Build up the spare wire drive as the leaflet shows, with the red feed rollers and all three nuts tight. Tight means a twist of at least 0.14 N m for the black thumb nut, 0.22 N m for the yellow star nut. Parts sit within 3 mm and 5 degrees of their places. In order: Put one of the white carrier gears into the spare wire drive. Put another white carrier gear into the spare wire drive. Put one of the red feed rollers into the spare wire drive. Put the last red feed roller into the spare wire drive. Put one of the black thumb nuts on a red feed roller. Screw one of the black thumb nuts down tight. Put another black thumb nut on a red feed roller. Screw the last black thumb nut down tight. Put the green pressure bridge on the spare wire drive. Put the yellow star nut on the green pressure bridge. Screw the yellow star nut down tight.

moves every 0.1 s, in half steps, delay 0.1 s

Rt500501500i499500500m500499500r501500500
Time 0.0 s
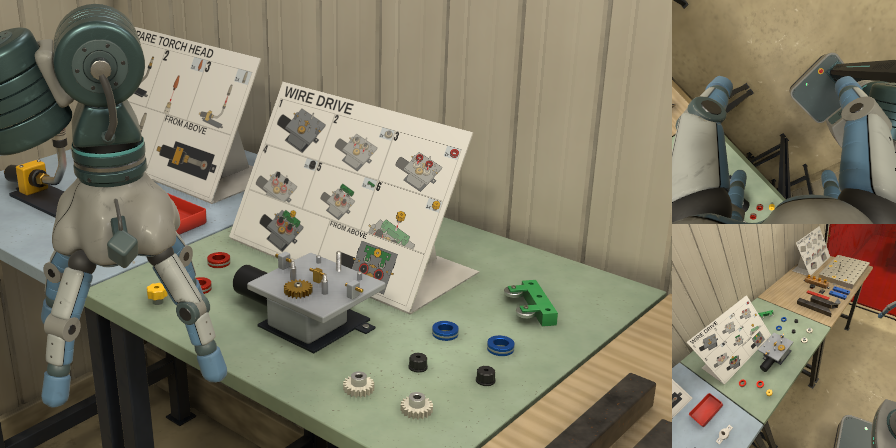C525 R453615442500600500413500549160t500407658i593500658m500593658r407500658e390581425

R500500500500528500500t500512500i488500500m500488500r512500500
R500500500500570500500
R500500500500572500500t500511499i489500499m500489499r511500499
R500500500500538500500t500511499i490500499m500490499r510500499
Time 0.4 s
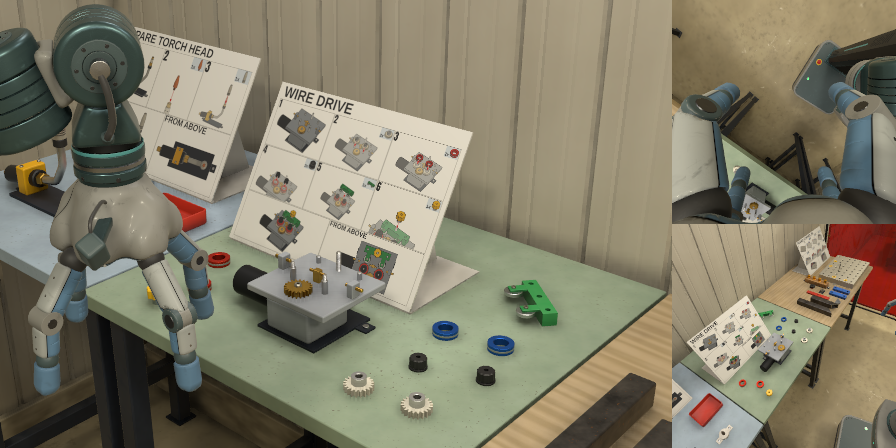C525 R453615442500600500432500573146t500418658i583500658m500583658r417500658e390581426

R500500500t500512500i489500500m500489500r511500500
Rt500512500i488500500m500488500r512500500
Rt500513500i488500500m500488500r512500500
Rt500512500i488500500m500488500r512500500
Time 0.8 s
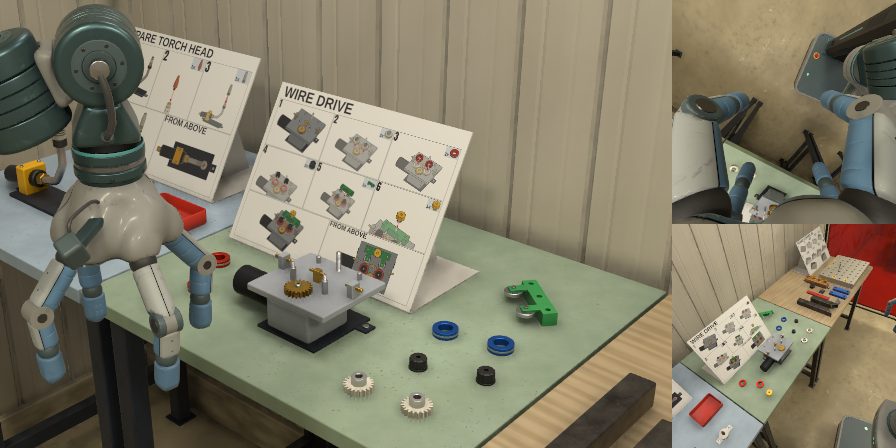C525 R453615442500600500439500579115t500434657i568500658m500568658r432500658e390581426

Rt500512500i488500500m500488500r512500500
Rt500512500i488500500m500488500r512500500
R500492500t500512500i488500500m500488500r512500500e501492498
R500476500t500512500i488500500m500488500r512500500e501476498
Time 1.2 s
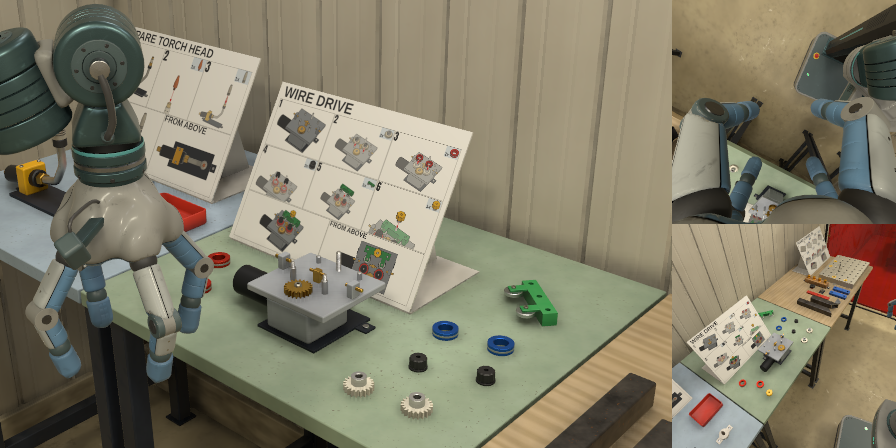C525 R453614442500600500439500579089t500448657i556500658m500556658r444500658e390581426

R500460500t500512500i488500500m500488500r512500500e500462500
R500452500t500512500i488500500m500488500r512500500e502456501
R500450500t500512500i488500500m500488500r512500500e502456501
R500456500t500505500i487500500m500487500r513500500e500456500
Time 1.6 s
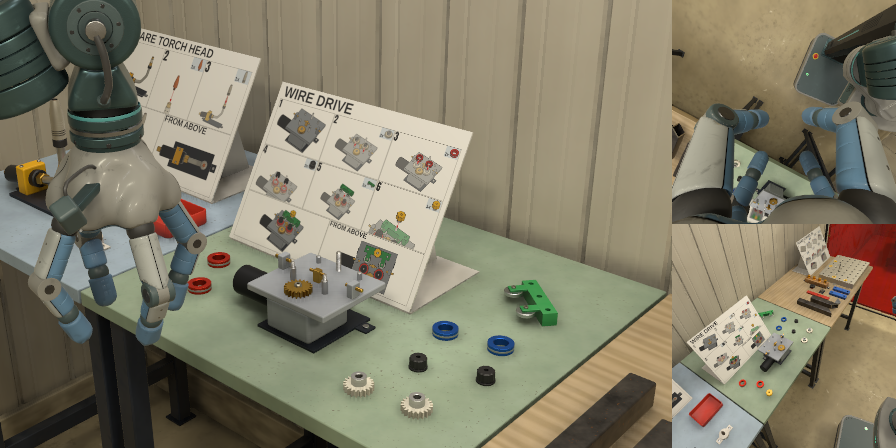C525 R453606442500600500439500579060t500463658i542500658m500542658r458500658e390574426

R500470500t500505500i489500500m500489500r511500500e496460498
R499486502t500504500i494500500m500494500r506500500
Rt500503499i496500498m500496498r504500498
R500500500t500509497i488500495m500488495r512500495
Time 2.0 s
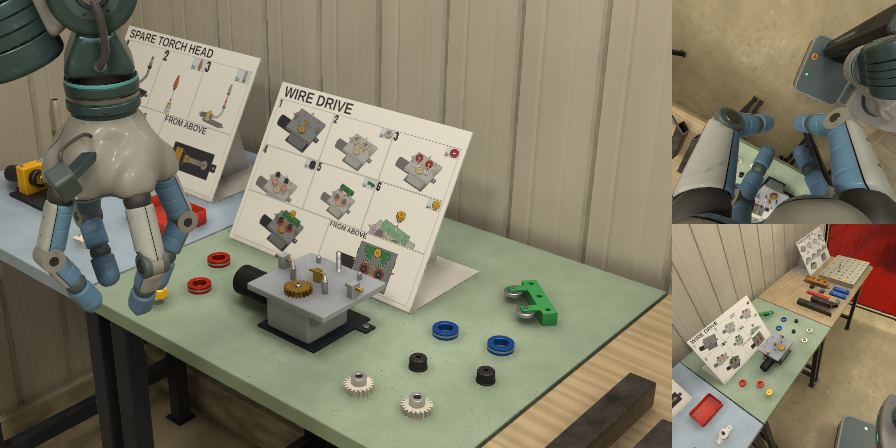C525 R453601442500600500439500579041t500470657i530500657m500530657r470500657e390567426

Rt500501500i499500500m500499500r501500500
Rt500499501
hold
B503500499
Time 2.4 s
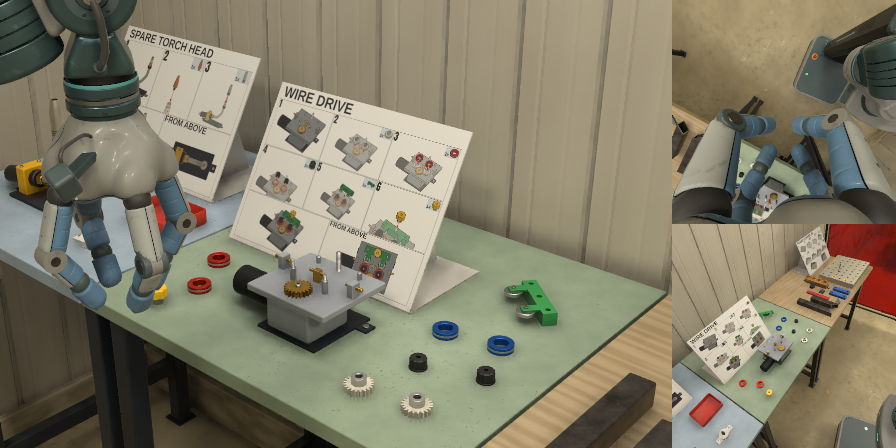C525 R453601442500600500439500579036t500472657i528500657m500528657r472500657e390567426

Rt500499500 B510500495
B521500490
B531500485
B540499480
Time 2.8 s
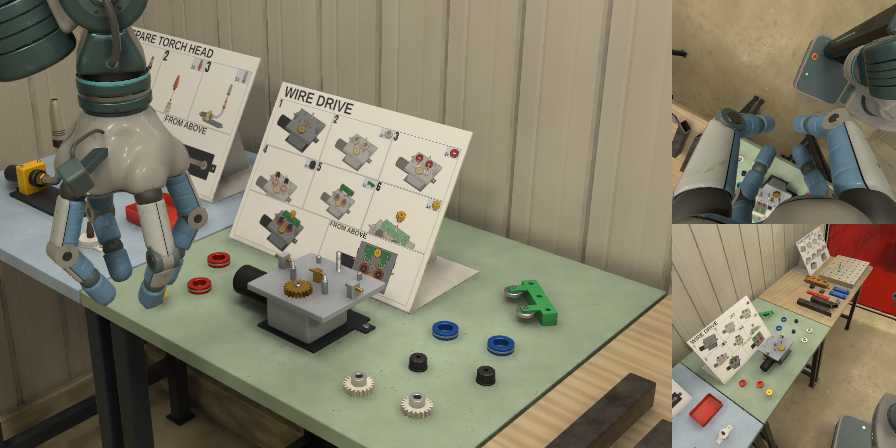C525 R456600445500600500441500580039t500471657i529500657m500529657r471500657e392567429

B548499476
B555499474
B560498472
B563498469
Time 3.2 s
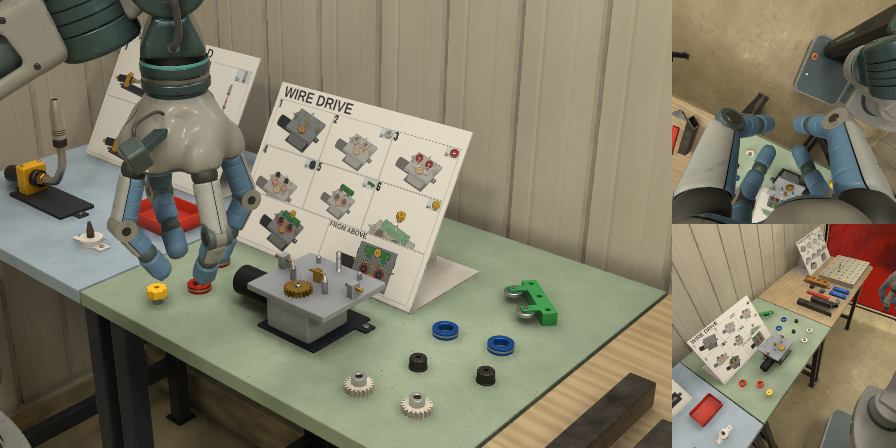C525 R468600457500600500447500585039t500471657i529500657m500529657r471500657e402567445

B565498470
B566498471
R500500500 B565498470
B561498472
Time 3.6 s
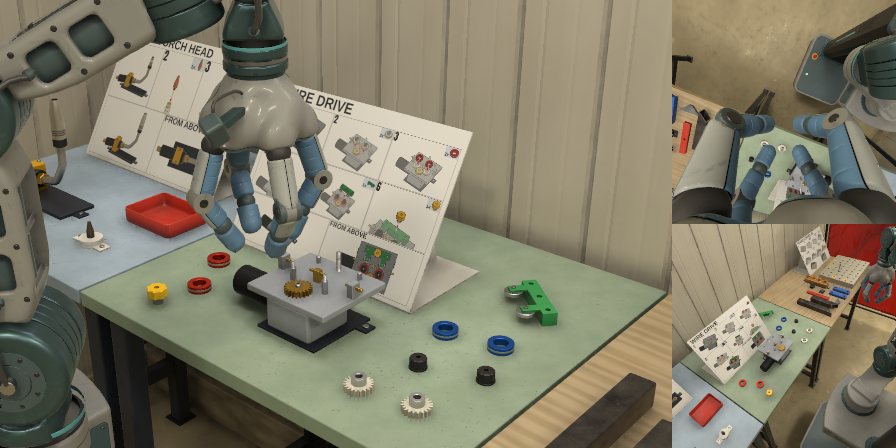C525 R484600471500600500455500589039t500471657i529500657m500529657r471500657e417567465

B556499474
B550499478
B542499480
B533499484
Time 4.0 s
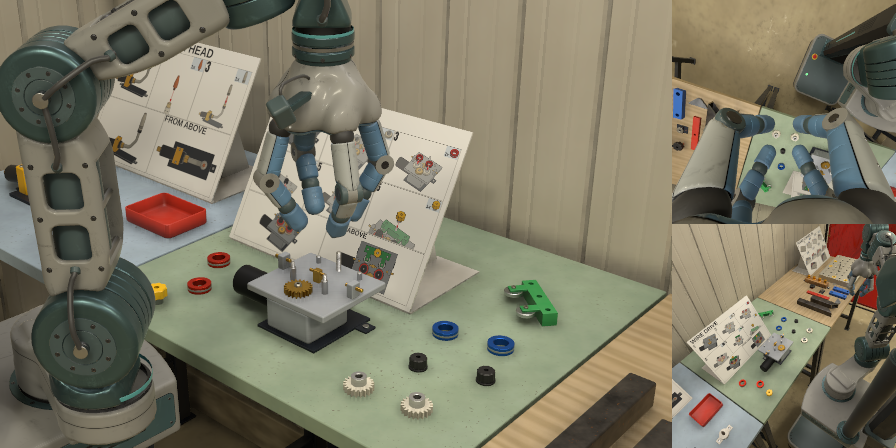C525 R500601482500600500463500593039t500471657i529500657m500529657r471500657e435567484

B524500490
B514500495
hold
hold
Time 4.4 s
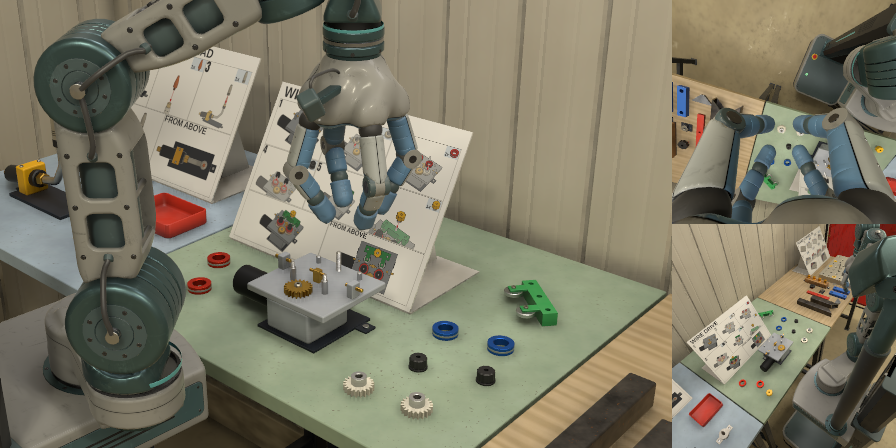C525 R504601485500600500465500594039t500471657i529500657m500529657r471500657e439567488

hold
hold
hold
hold
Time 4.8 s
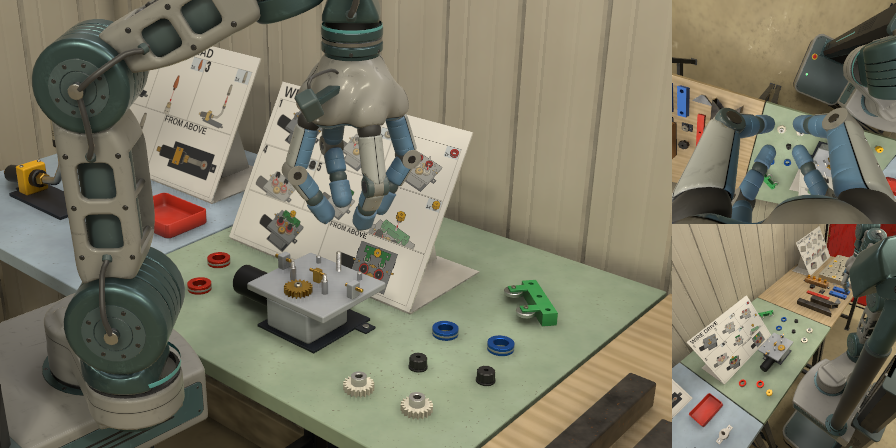C525 R504601485500600500465500594039t500471657i529500657m500529657r471500657e439567488

R500524516500496500500
R503550536500490500500
R502570551500486500500
R503578558500484500500
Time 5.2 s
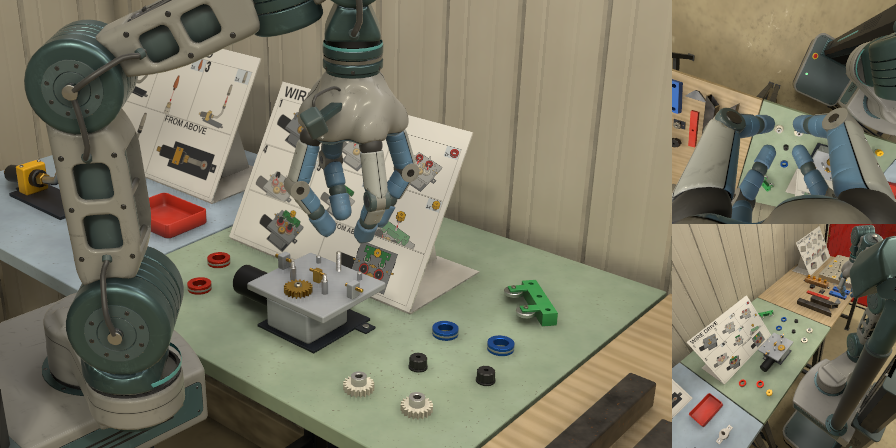C525 R504610491500600500460500591039t500471657i529500657m500529657r471500657e436567488

R502584560500482500500
R503584561501482498500
R503584561501484498500
R503584561500484500500
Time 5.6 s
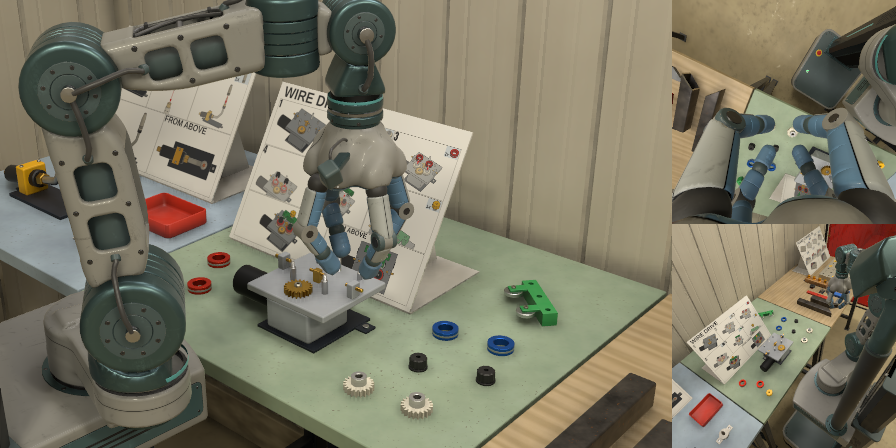C525 R505625502500600500450500586039t500471657i529500657m500529657r471500657e434568487

R503584561500482500500
R503584561503482499500
R502584560503482499500
R503584563503482499500
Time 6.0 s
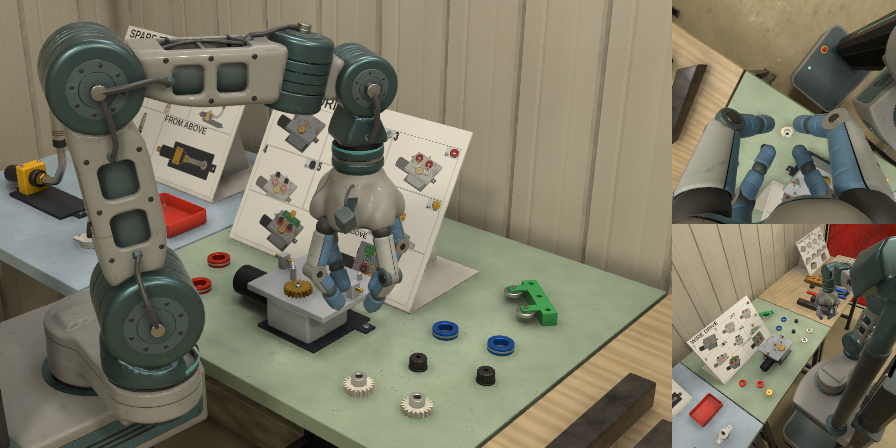C525 R505644515499600500439500579039t500471657i529500657m500529657r471500657e439568488

R503584561501484498500
R503584561501484498500
R504584559501484498500
R503580558503484499500
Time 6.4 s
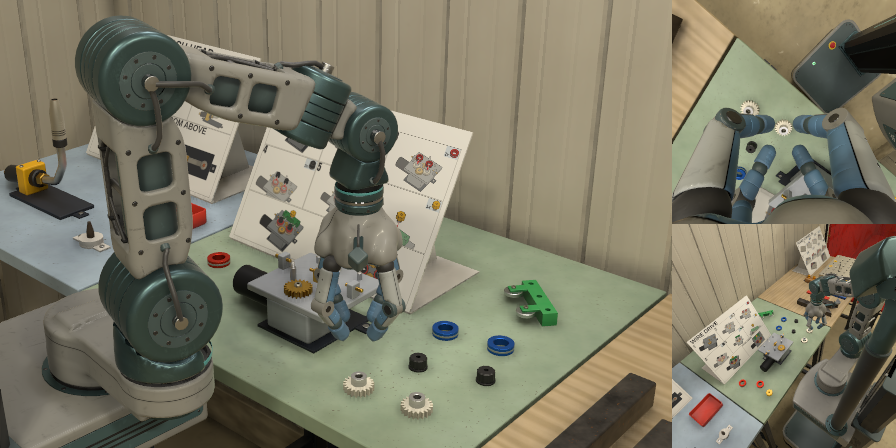C525 R506664529500600499429500570039t500471657i529500657m500529657r471500657e451567495

R503566549503486499500
R502550538503490499500
R500528521501494498500
hold
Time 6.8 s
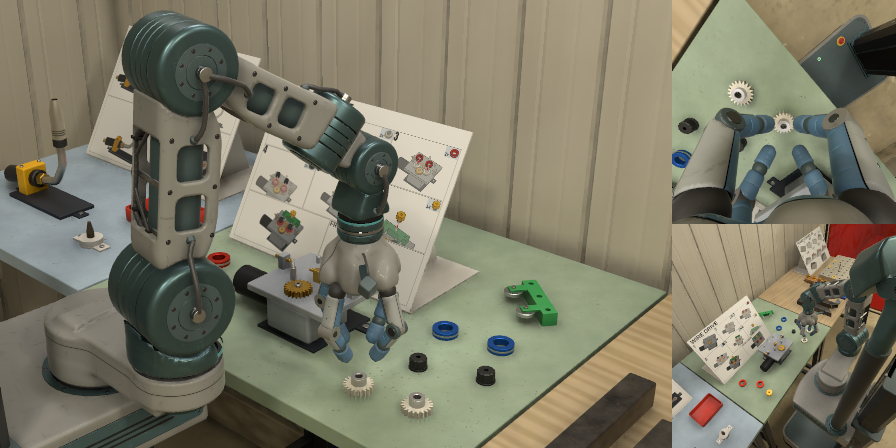C525 R507675537500600500424500565039t500471657i529500657m500529657r471500657e459568501

hold
hold
hold
hold
R502518505
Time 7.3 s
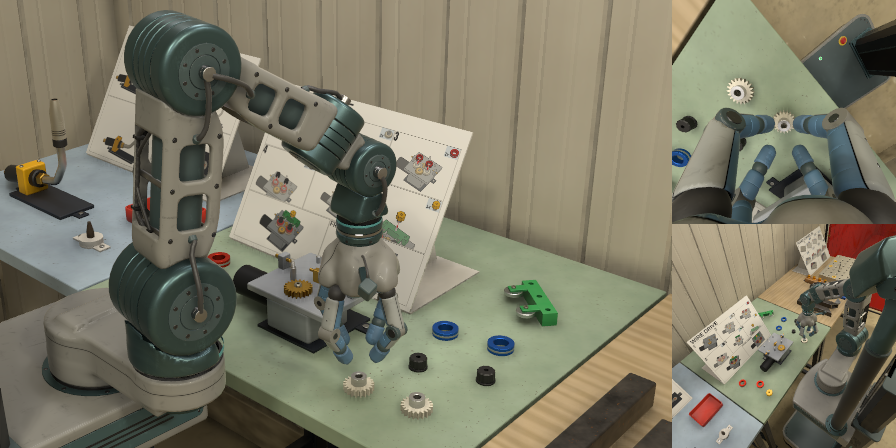C525 R507675537500600500423500564039t500471657i529500657m500529657r471500657e460568501

R501538510499502502500e526510519
R501548512e528514520
R499548506e525512520
R499540502
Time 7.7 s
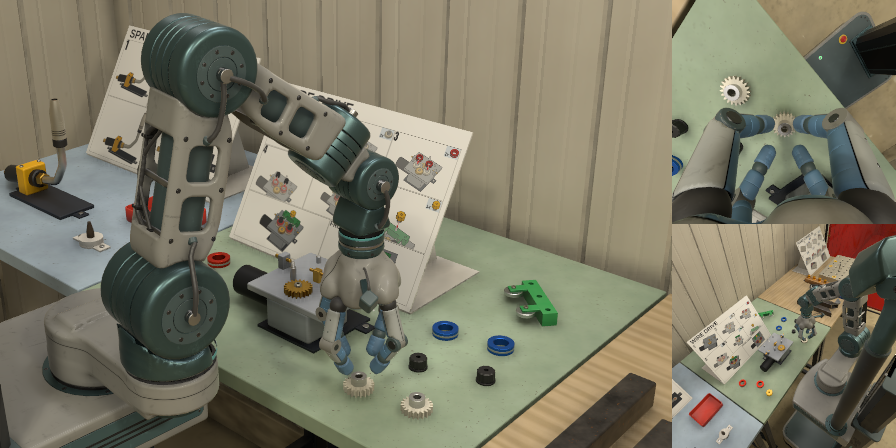C525 R507681539499600499424500565039t500471657i529500657m500529657r471500657e464570505

R500530500
R500516500
hold
hold
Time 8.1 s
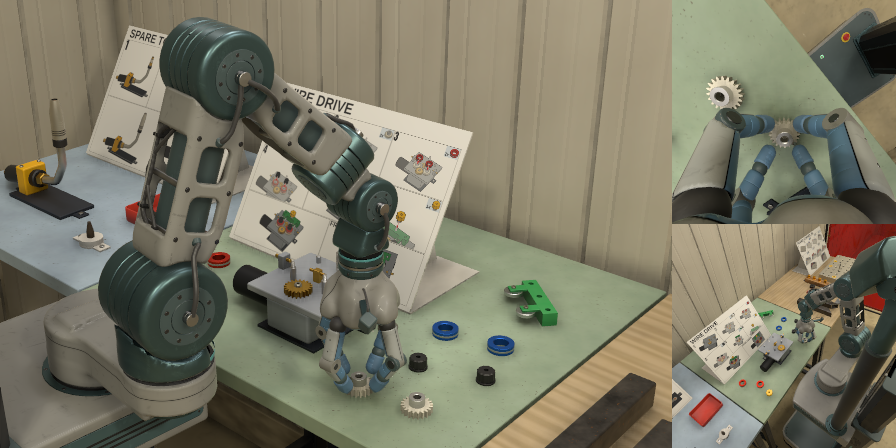C525 R507688539500600500424500565039t500471657i529500657m500529657r471500657e468571508

hold
hold
Rt500504500i495500500m500495500r505500500
hold
Rt500504500
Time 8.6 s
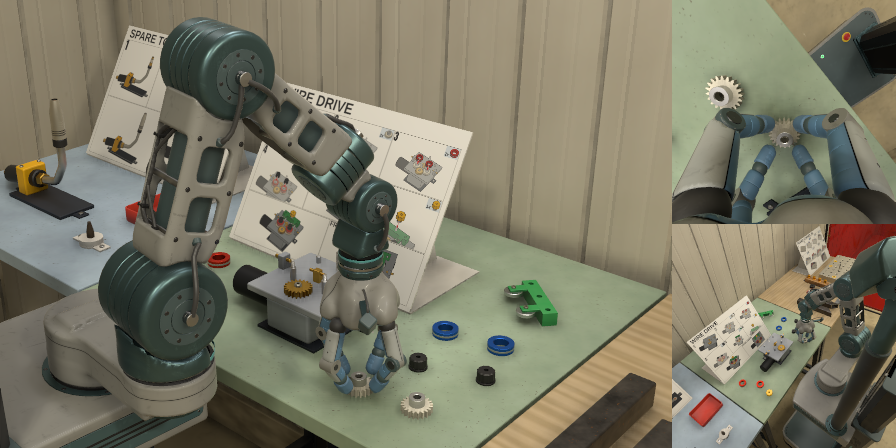C525 R507688539500600500424500565038t500472657i528500657m500528657r472500657e468571508

Rt500504500i495500500m500495500r505500500
Rt500504500i495500500m500495500r505500500
Rt500504500i495500500m500495500r505500500
Rt500505500i495500500m500495500r505500500
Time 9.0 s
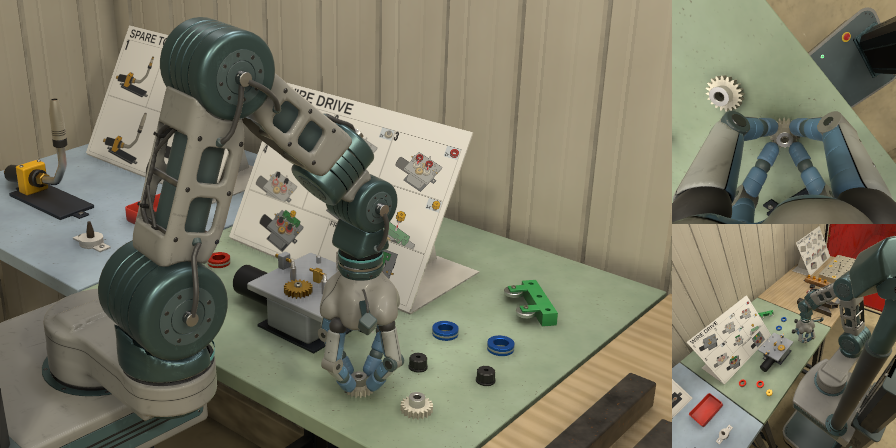C525 R507688539500600500424500565024t500478657i521500657m500521657r479500657e468571508

Rt500504500i495500500m500495500r505500500
Rt500505500i499500500m500499500r501500500
Rt500501500i497500499m500497499r503500499
Rt500504498i492500496m500492496r508500496
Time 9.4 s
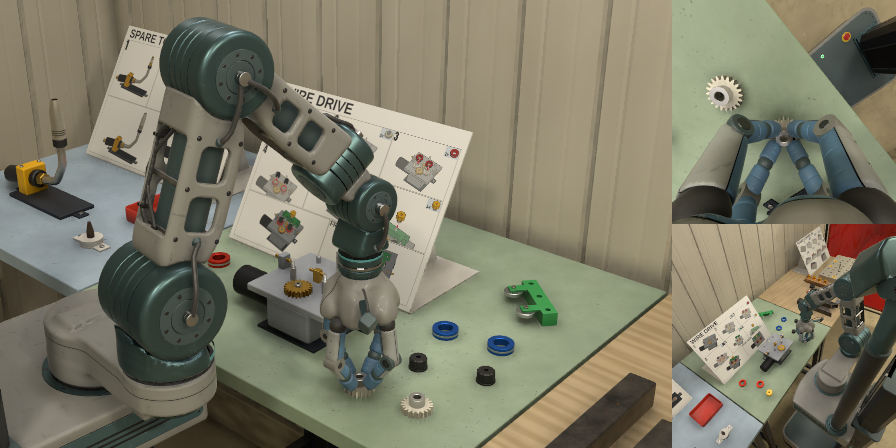C525 R507688539500600500424500565019t500482658i519500658m500519658r481500658e468571508

Rt500506496i488500494m500487494r512500494
Rt500507496i487500493m500487493r513500493
Rr512500494
Ri488500494m500488494
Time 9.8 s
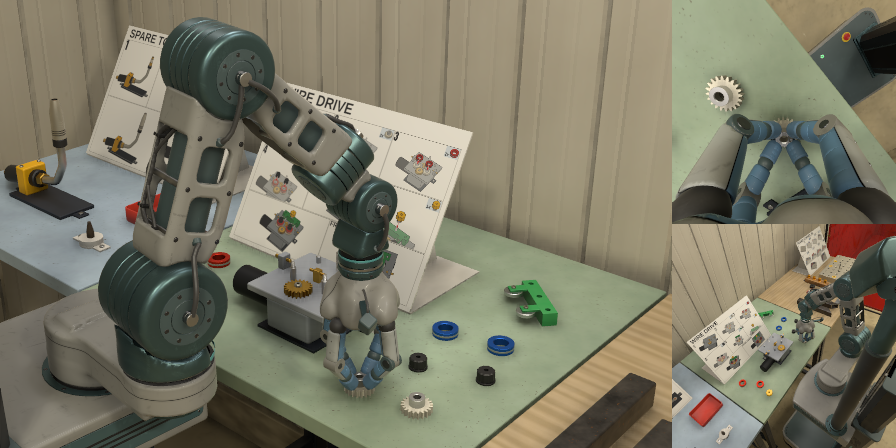C525 R507688539500600500424500565016t500482657i518500657m500518657r482500657e468571508

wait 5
R499498502
hold
hold
hold
R498474504
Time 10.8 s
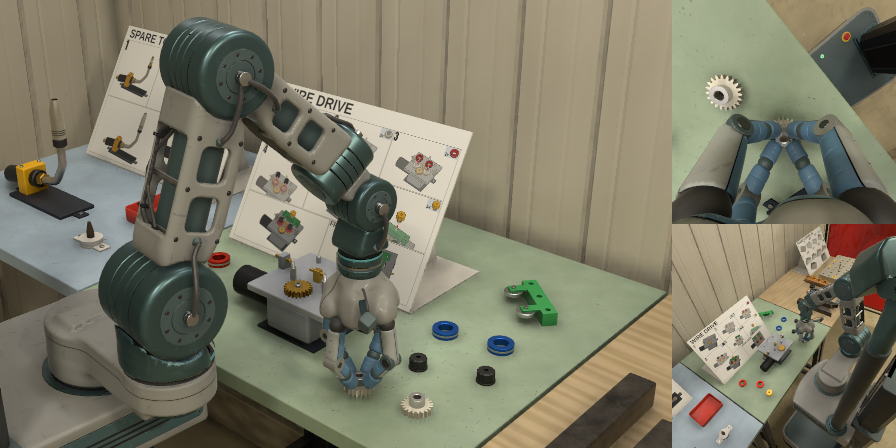C525 R507688539500600500424500565016t500482657i518500657m500518657r482500657e468571508

R494448511
R482426529
R471416546
R465414561
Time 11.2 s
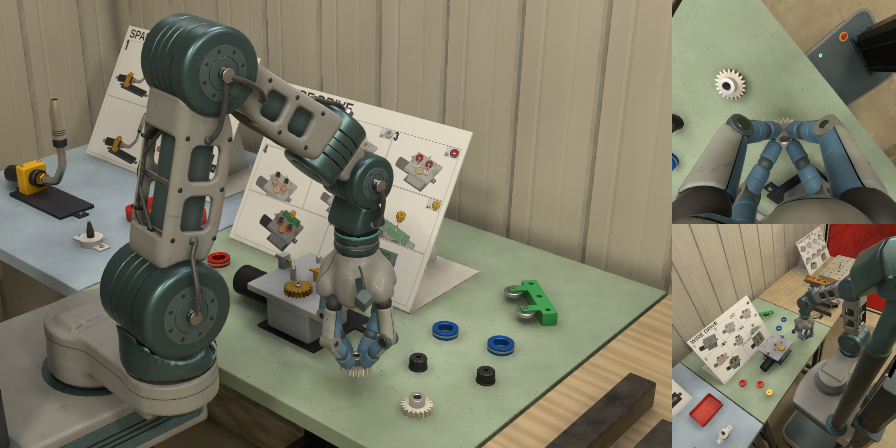C525 R505679542500600500424500565016t500482657i518500657m500518657r482500657e462569504

R461418568
R456432578501502503500
R453446588502504501500
R451464594502504501500
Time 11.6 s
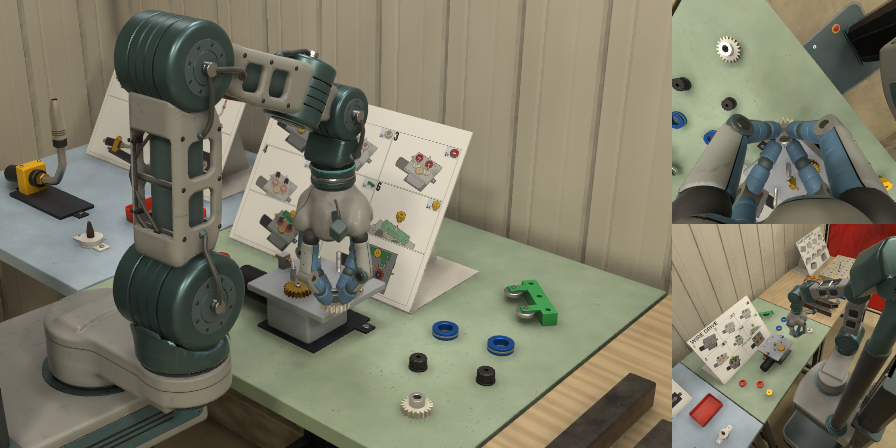C525 R497662556500600500424500565016t500482657i518500657m500518657r482500657e458567502

R452480597499504502500
R454494593499504502500
R458504586
R469514563502502501500
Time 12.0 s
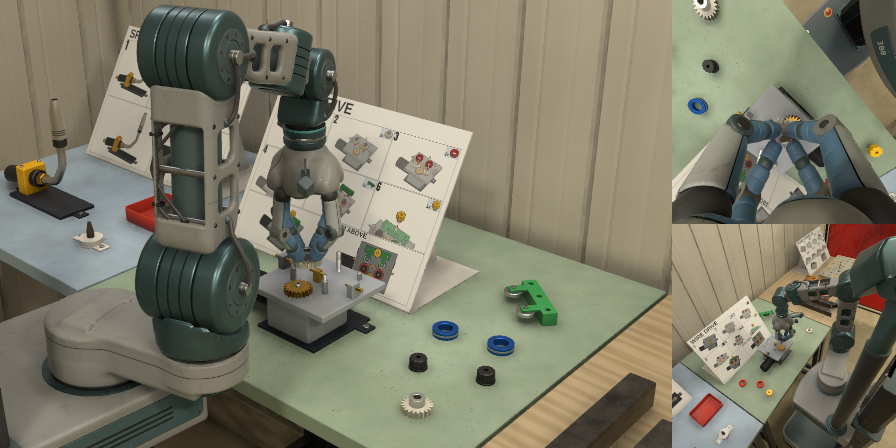C525 R487656576500600500427500568016t500482657i518500657m500518657r482500657e462568512

R482520538
R493516517
hold
hold
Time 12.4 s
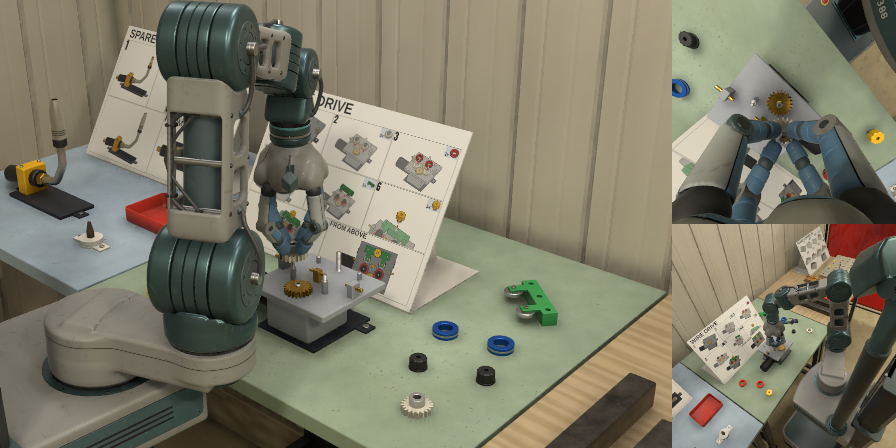C525 R482660585500600500427500569016t500482657i518500657m500518657r482500657e464568520

hold
hold
R498504504
R498508508
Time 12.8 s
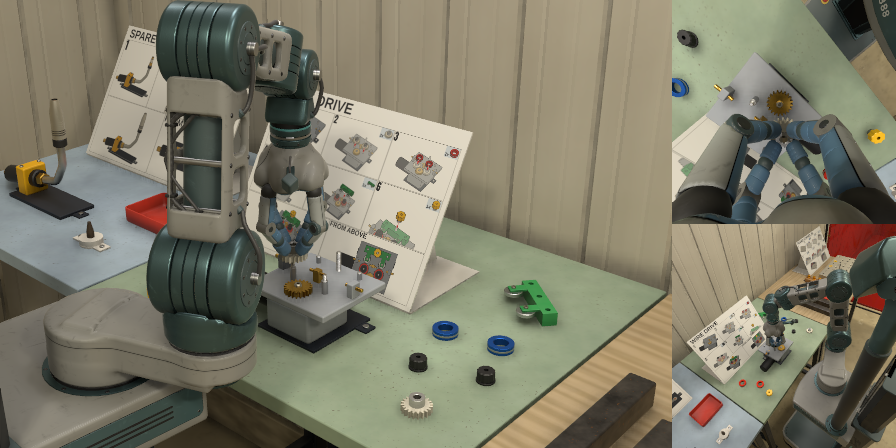C525 R482660585500600501427499569016t500482657i518500657m500518657r482500657e464568520

R498510512
R499508511
R499504506
hold
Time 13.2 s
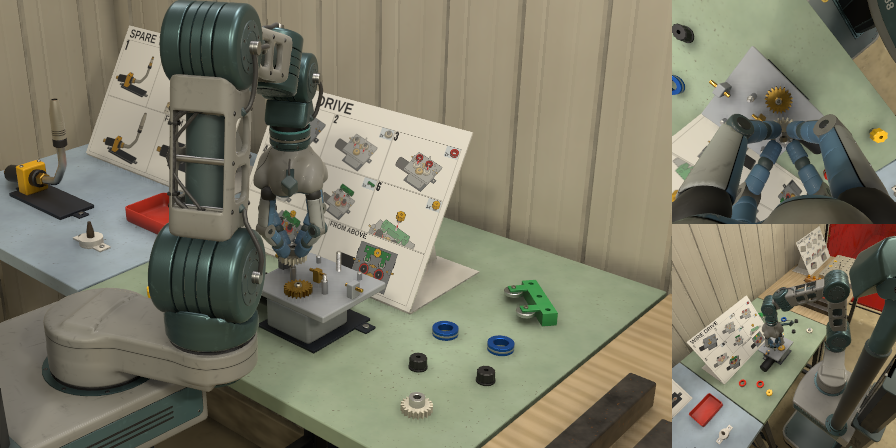C525 R482662587499600501427499569016t500482657i518500657m500518657r482500657e465568523

hold
R500502500499500497500
R500504500
R500508500
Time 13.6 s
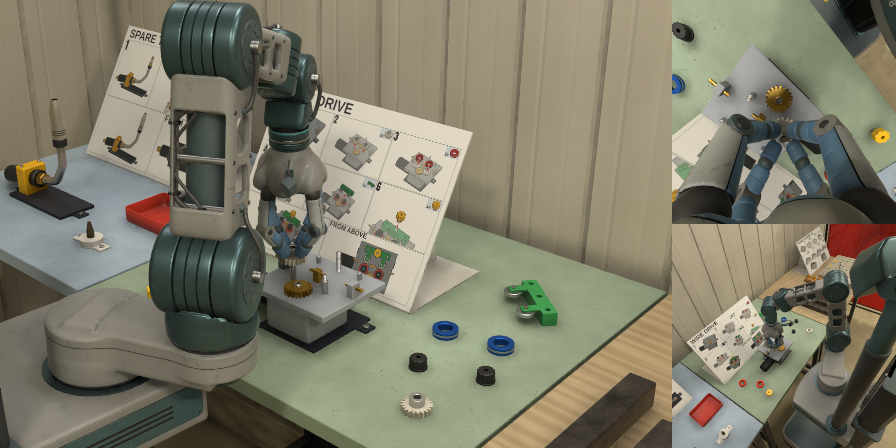C525 R482662588501600500427500568016t500482657i518500657m500518657r482500657e465569523

R500512500
R500518500
R500520500
R500520500
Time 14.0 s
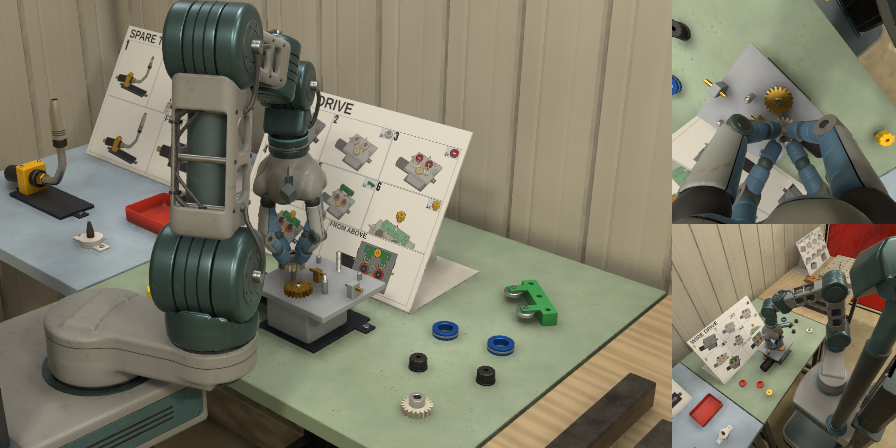C525 R482665588501600500427500569016t500482657i518500657m500518657r482500657e465569524

R500520500
R500522500
R500520500
R500512500
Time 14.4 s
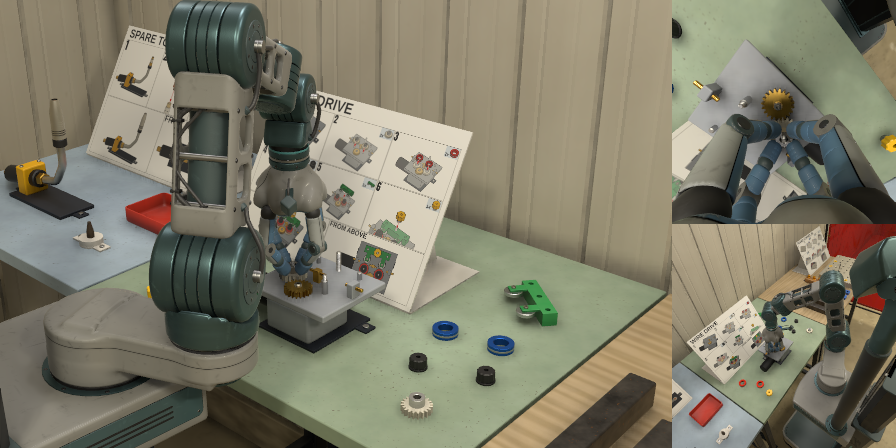C525 R482670587501600500427500569016t500482657i518500657m500518657r482500657e466569527

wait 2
Rt500503498i494500497m500494497r506500497
R500500500t500499500i500500501m500501500r499500500
Rt500498500i502500500m500502500r498500500
Rt500496500i504500500m500504500r496500500
Rt500494500i508500500m500507500r494500500
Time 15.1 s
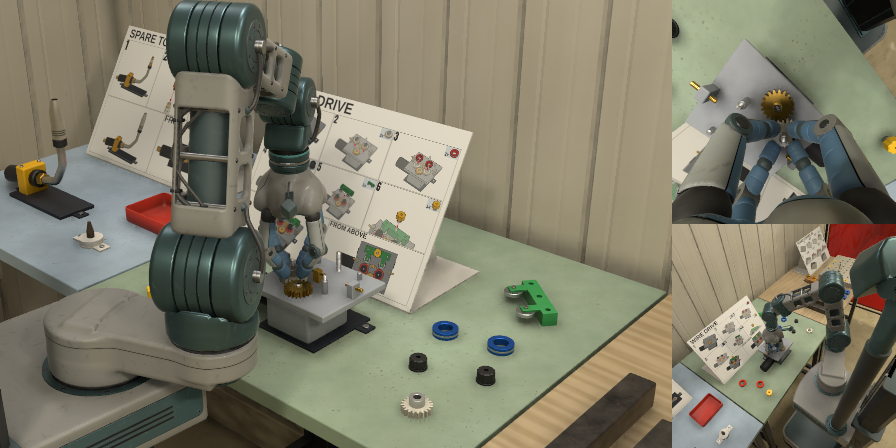C525 R482671587501600500427500569020t500480657i519500657m500520657r480500658e466569527

Ri508500500m500508500r494500500
Ri508500500m500505500
Ri502500500
hold
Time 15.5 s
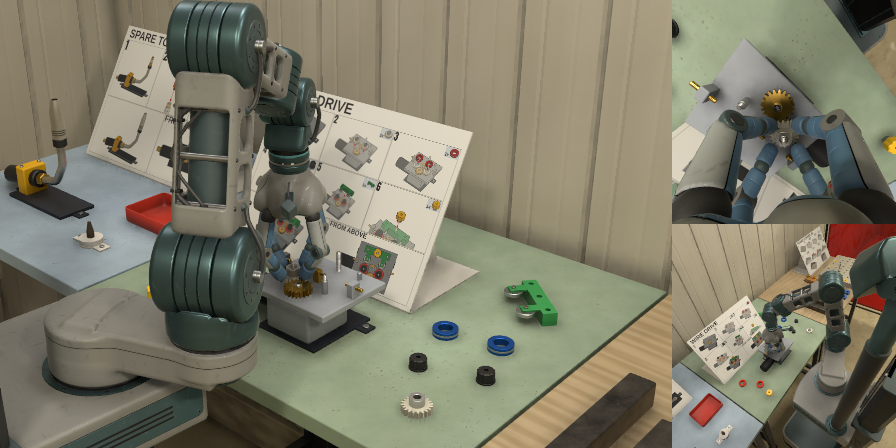C525 R482671587501600500427500569033t500475657i527500657m500527657r474500657e466569527

Rm500499500
Ri499500500
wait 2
R500476500t500496500i503500500m500503500r497500500
R502454496
R510450481500494500500m500503500
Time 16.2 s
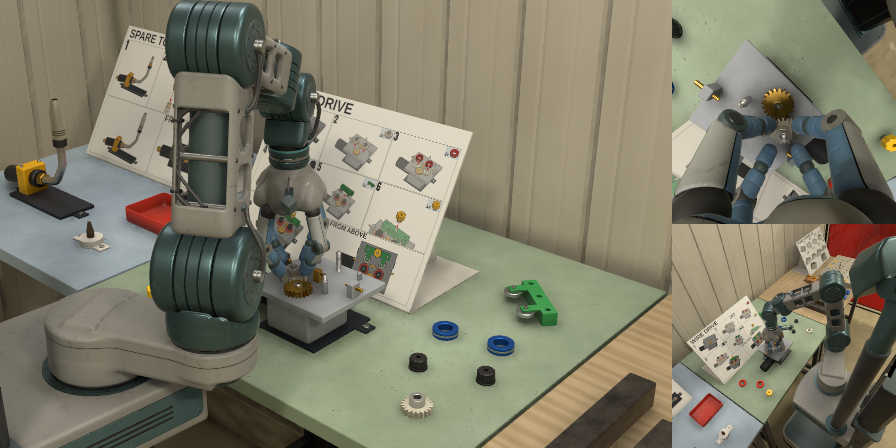C525 R482667588501600501427500569035t500473657i527500657m500527657r473500657e466569526

R523460462500486500500
R537470440500482500500
R546480423497482501500
R555494416497488501500
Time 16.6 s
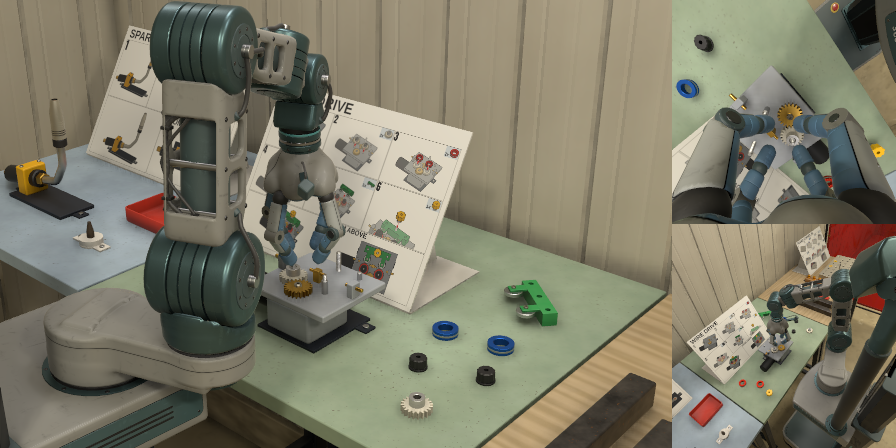C525 R489659576501600501420500560039t500471657i529500657m500529657r471500658e463568513

R557508415
R559520416500504500500
R561526417500510500500
R562532420498512499500
